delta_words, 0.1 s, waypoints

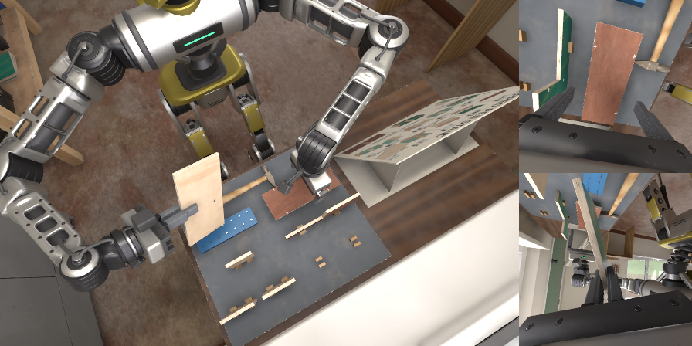R -182 551 128, 69 42 59, -72 30 63, 8. L 86 701 230, 0 100 0, -47 0 88, 105. Base. Camera 806, -6 94 34, 100 6 0

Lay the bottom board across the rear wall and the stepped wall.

R right 8 down 4 away 6 tipnear 13 ccw 9 tipright 4 close 8 L left 6 down 12 near 2 tipaway 0 B500500500
